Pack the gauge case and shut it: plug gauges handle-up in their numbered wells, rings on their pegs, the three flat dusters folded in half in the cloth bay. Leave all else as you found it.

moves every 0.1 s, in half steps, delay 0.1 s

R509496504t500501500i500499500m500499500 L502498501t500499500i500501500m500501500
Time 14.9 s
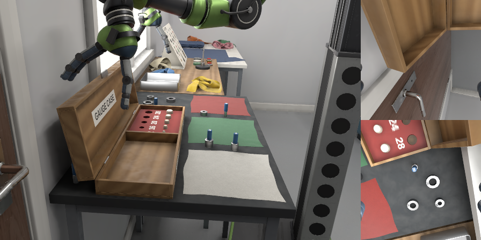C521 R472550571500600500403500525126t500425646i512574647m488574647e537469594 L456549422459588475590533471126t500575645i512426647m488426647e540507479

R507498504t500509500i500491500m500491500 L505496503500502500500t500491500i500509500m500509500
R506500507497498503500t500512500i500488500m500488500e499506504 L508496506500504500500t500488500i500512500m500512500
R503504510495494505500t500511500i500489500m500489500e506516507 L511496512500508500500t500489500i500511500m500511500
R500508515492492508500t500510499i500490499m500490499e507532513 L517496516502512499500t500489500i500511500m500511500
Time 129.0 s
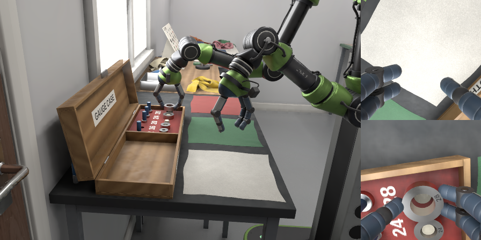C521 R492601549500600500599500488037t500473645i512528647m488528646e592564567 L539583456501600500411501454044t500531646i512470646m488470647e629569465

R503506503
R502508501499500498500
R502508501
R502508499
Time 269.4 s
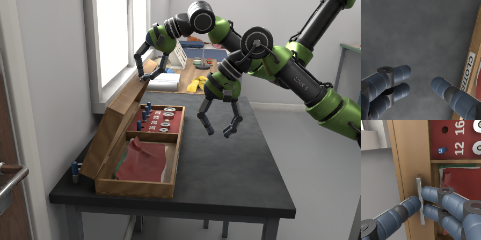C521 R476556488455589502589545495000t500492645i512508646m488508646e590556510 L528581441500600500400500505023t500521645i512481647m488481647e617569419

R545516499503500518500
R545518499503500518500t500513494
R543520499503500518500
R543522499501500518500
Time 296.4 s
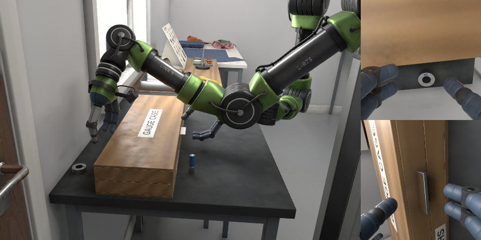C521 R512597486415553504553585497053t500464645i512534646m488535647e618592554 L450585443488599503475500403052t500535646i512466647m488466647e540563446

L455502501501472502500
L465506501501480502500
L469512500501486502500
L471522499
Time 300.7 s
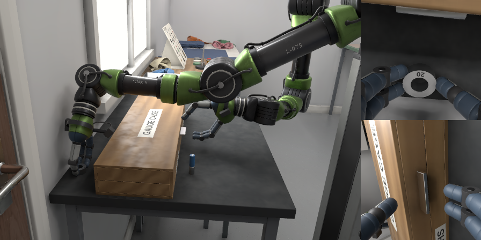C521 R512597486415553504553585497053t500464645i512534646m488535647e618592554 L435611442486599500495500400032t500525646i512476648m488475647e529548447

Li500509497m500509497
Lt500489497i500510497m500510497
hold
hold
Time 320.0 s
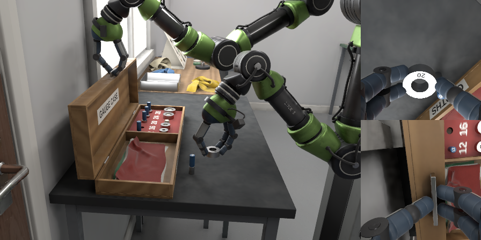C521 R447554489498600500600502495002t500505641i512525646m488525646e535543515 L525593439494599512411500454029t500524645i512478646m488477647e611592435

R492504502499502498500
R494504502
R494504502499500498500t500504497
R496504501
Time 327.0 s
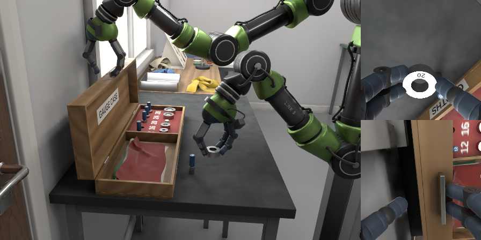C521 R445554489500600500600500495042t500476645i512536647m488535647e533539515 L525593439494599512411500454029t500524645i512478646m488477647e611592435

R499502502503500518500m500502500
R498500501502500522500
R496500501502500524500m500501500
R497498503501500527500
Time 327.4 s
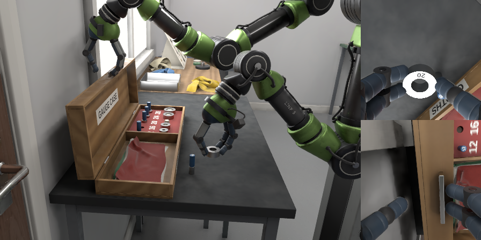C521 R444553489490600501599510495043t500476645i512536647m488536647e535543515 L525593439494599512411500454029t500524645i512478646m488477647e611592435

R496498501501500529500
R497498503502500531500
R496498501502500531500i500503500
R498498501502500531500m500501500
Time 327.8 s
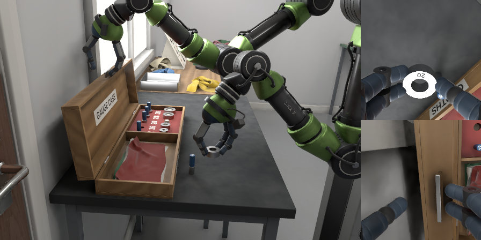C521 R442552489475597501597525495042t500476645i512535647m488535647e539549515 L525593439494599513411500454029t500524645i512478646m488477647e611592435

R498498501501500527500m500501500
R499498502502500524500m500501500
R497500503
hold
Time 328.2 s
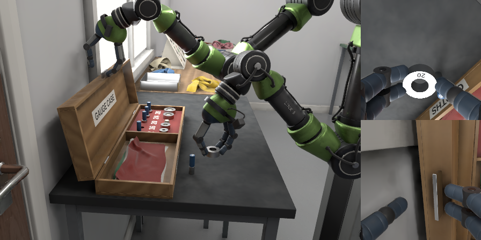C521 R441552489462592502592538495042t500476645i512535646m488535646e544555516 L525593439494599512411500454029t500524645i512478646m488477647e611592435

R497502503m500500501
Rm500498500
Rm500497500
Ri500502501m500497500
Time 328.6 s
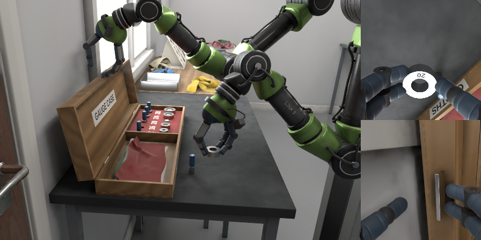C521 R440552489460592503592540495042t500476645i512536646m488534647e544556516 L525593439494599512411500454029t500524645i512478646m488477647e611592435

Rm500496500
Rm500495500
Ri500502501m500494500
R502502501499500502500m500494500
Rm500494500
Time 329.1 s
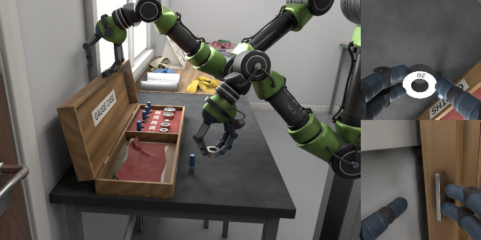C521 R440552489460592503592540495040t500476645i512536647m488530647e544556516 L525593439494599512411500454029t500524645i512478646m488477647e611592435

R501502502m500493499
Rm500493499
Rm500492499
hold
Rm500491499
Rm500491498
Rm500490498
hold
Rm500490497
Ri500504501m500489497
hold
Rm500489497
Rm500488497
hold
Ri500505501
Rm500488497
Rm500487497
hold
Ri500506501
hold
Rm500486496
Ri500506500
hold
Ri500507500
Ri500507501m500486497
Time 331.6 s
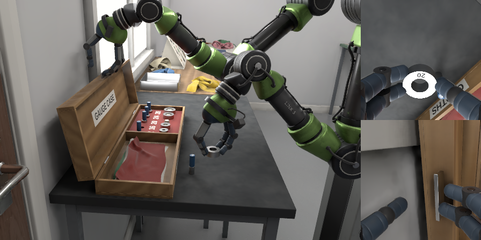C521 R441552489460592502591540496038t500476645i512535646m488527647e544556516 L525593439494599512411500454029t500524645i512478646m488477647e611592435

Rm500485497
hold
Ri500508501
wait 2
Rm500484496
R499498502
R499492502
R501484502
R505476503i500508501m500484496
R510472506501502502500m500484496
R517474510500504500500i500496500
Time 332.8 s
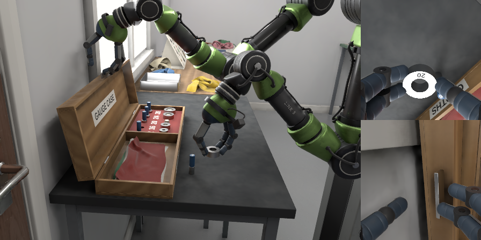C521 R441550489460592502591540496039t500476645i512541647m488524646e544556516 L525593439494599512411500454029t500524645i512478646m488477647e611592435

R526476514499504498500i500491499m500496499
R539474517497506497500i500488499m500507502
R551470522497506495500i500489499m500510503
R563466527496506493500i500491500m500508503
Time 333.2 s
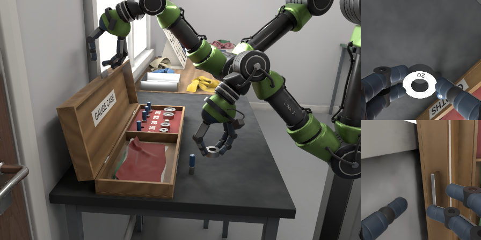C521 R444546491461592503592540493031t500476645i512535647m488514644e544556515 L525593439494599512411500454029t500524645i512478646m488477647e611592435

R567466534496506493500i500492500 L501498504
R566472547496506493500i500494500 L499498511500502500500
R561480558497508495500m500501500 L496498518
R554492573495514495500 L493498529500504500500
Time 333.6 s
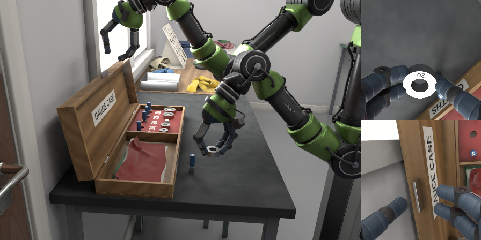C521 R454541496464593502593536489030t500476645i512525647m488522647e546558517 L525593439494599513411500455029t500524645i512478646m488477647e611592435

R551498586493520496500 L491498537500504500500
R551504598493522498500 L487498547501506502500
R552506610493522498500 L484498556501508502500
R553508616493522498500 L480498565501508502500
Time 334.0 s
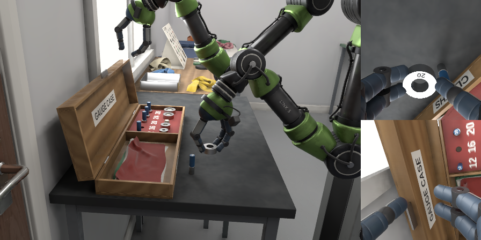C521 R462541509466594502592534480030t500476645i512523646m488523647e547562522 L523593445494599513410500457029t500524645i512478646m488477647e609592435

R556508618493522498500 L476500574500508500500
R556510620493520498500 L476500581500508500500
R556508620493520498500 L472500584500510500500
R556508620493520498500 L472498584500510500500
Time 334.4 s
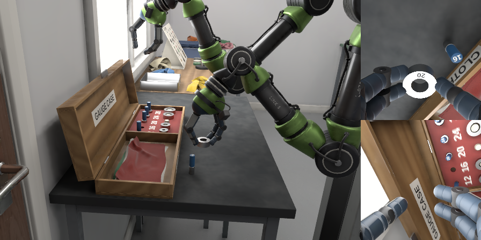C521 R470542528467594502589532468030t500476645i512523646m488523647e550568531 L519593456494599513408500461029t500524645i512478646m488477647e603592437

R556508618493522498500 L471498586502512499500
R553508616494522500500 L469498587502512499500
R552508612494520500500 L467500587502512499500t500485495i500511497
R550506603496518499500 L465500588500512500500
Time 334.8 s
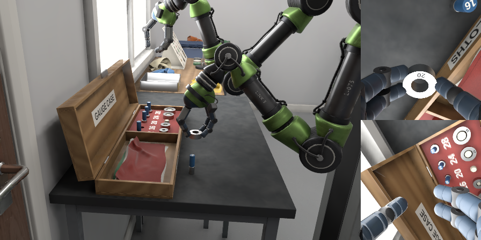C521 R478544547468595501585530456030t500476645i512523646m488523647e553572541 L514594469496599513406500467029t500524645i512478646m488477647e595592441

R545506594495516497500 L463500588500512500500
R540506581495514497500 L463498588500512500500
R532504568496512499500 L465498588502512499500
R527504555498510499500 L465498588502514499500
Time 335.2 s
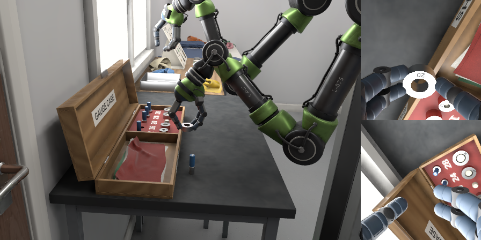C521 R485545563468595501581528448030t500476645i512523646m488523647e556574550 L508594484497599513404501473029t500524645i512478646m488477647e587589447

R521502542498508501500 L465500588502514499500
R518500528500506500500 L465500588500512500500
R513500517500504500500 L465500586500512500500
L466498583501512502500
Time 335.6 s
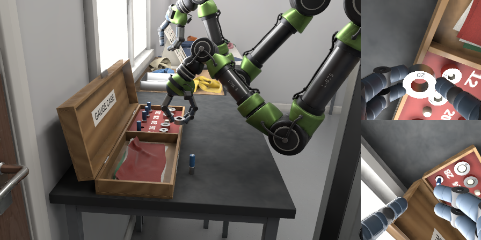C521 R489546571469595501578527443030t500476645i512523646m488523647e558575554 L502594498499599513402501480029t500524645i512478646m488477647e580586454

L467498579502512501500
L471498572502510501500
L476498564502508499500
L479498553502508499500
